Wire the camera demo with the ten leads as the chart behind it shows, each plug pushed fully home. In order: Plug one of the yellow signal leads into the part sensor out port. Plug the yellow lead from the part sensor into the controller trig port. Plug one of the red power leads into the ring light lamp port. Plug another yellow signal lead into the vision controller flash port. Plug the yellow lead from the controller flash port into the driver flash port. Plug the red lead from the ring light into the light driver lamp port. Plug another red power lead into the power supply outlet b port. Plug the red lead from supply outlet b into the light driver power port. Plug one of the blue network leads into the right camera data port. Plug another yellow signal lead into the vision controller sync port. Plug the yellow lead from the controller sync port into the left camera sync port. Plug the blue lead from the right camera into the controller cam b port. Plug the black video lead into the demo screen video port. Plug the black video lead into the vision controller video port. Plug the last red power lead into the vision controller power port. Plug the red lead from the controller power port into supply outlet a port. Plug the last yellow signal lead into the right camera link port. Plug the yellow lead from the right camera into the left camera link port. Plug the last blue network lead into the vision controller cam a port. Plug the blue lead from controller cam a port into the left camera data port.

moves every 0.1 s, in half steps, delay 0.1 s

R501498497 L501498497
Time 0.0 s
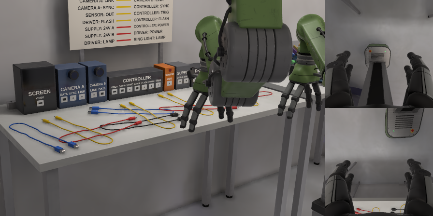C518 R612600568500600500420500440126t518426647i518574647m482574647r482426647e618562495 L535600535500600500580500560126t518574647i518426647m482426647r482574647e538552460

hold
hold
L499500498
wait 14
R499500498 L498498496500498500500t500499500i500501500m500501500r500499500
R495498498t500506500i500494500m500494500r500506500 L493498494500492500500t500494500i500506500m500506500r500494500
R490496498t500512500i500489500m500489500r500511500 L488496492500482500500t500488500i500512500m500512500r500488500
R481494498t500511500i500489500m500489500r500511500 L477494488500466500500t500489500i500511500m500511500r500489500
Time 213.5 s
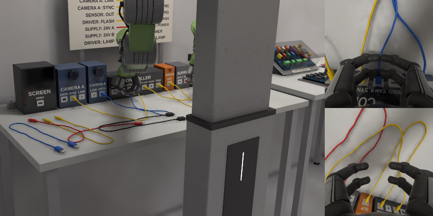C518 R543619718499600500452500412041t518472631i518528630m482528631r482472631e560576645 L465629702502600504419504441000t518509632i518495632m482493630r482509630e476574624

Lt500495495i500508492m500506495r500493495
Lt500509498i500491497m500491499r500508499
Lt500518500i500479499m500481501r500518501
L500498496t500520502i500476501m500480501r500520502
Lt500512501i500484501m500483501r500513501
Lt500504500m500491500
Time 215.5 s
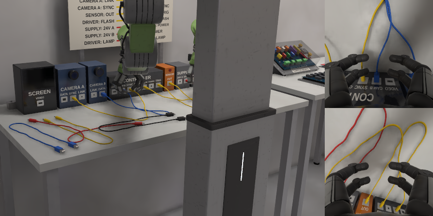C518 R543619718499600500452500412041t518472631i518528630m482528631r482472631e560576645 L466624697501600502419502441040t518528630i518472630m482471631r482528631e477575620

L440496426498494501500m500501500
L430498420498492501500
L427500417498492501500
L428500419498492501500
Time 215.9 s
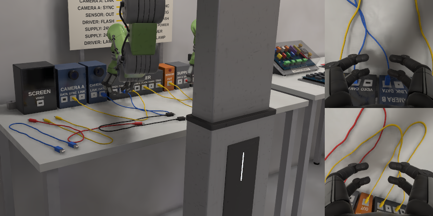C518 R543619718499600500452500412041t518472631i518528630m482528631r482472631e560576645 L454623682500600501422501437040t518528630i518472630m482472631r482528631e474579609

L429500418498490501500
L429500418497490499500
L428500419497492499500
L428500419498492501500
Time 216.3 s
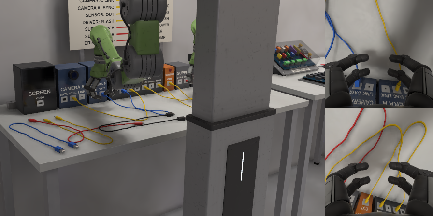C518 R543619718499600500452500412041t518472631i518528630m482528631r482472631e560576645 L439623665500600501427501432040t518528630i518472630m482472631r482528631e471582597

L428502419498492501500
L429500418498492501500
L431502422498492501500
L435504424498492501500
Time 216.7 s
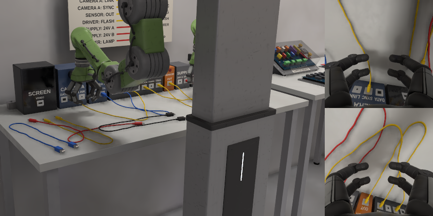C518 R543619718499600500452500412041t518472631i518528630m482528631r482472631e560576645 L423623647500600501431501428040t518528630i518472630m482472631r482528631e468583588

L443508434
L456514448498496501500
L471514465
L482510480
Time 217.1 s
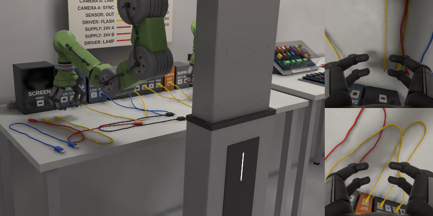C518 R543619718499600500452500412041t518472631i518528630m482528631r482472631e560576645 L411625633501600501434501425040t518528630i518472630m482472631r482528631e466584583

L493506490
Le506482495
hold
hold
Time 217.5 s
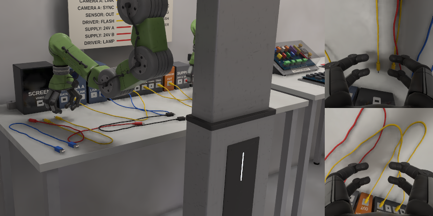C518 R543619718499600500452500412041t518472631i518528630m482528631r482472631e560576645 L408627631500600500434500425040t518528630i518472630m482472631r482528631e465583582

L502504499t500497500i500503500m500503500r500497500
L502514499501498502500t500495500i500505500m500505500r500495500
L503522501m500505500r500495500
L503526501500498500500t500497500i500505500m500505500r500495500
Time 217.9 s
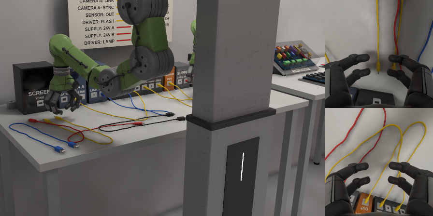C518 R543619718499600500452500412041t518472631i518528630m482528631r482472631e560576645 L409628631500600500435500424035t518525630i518474630m482474631r482526631e466584582

L502528499500496500500i500505500m500505500r500495500
L501528497t500498500i500505500m500505500r500495500
L502524499t500497500i500505500m500505500r500495500
L502520499t500497500i500505500m500505500r500495500
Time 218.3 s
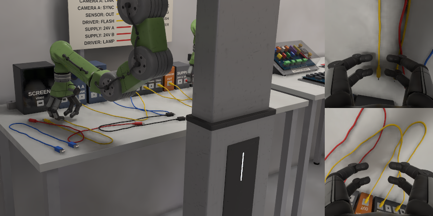C518 R543619718499600500452500412041t518472631i518528630m482528631r482472631e560576645 L409635631500600500436500423026t518522630i518480630m482480631r482520631e466587581

L501514497t500496500i500505500m500505500r500495500
L501506497t500496500i500505500m500505500r500495500
Lt500496500i500505500m500505500r500495500
Lt500496500i500505500m500505500r500495500
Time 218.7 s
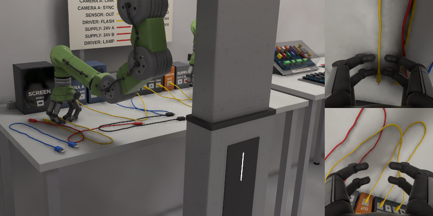C518 R543619718499600500452500412041t518472631i518528630m482528631r482472631e560576645 L409638631500600500436500423016t518518630i518486630m482486631r482514631e467588581

Lt500496500i500505500m500505500r500495500
Lt500496500i500505500m500505500r500495500
Lt500496500i500505500m500500499r500500499
Lt500495500i500505500m500499499r500501499
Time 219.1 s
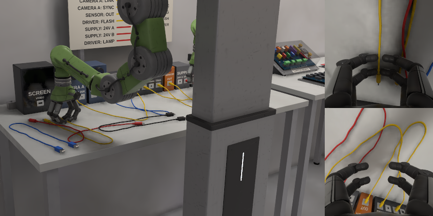C518 R543619718499600500452500412041t518472631i518528630m482528631r482472631e560576645 L409638631499600500436500423005t518513631i518491630m482490631r482510631e467588581

Lt500495500i500505500
Lt500495500i500505500
Lt500497499i500503499
Lt500496496i500507495m500506497r500494497
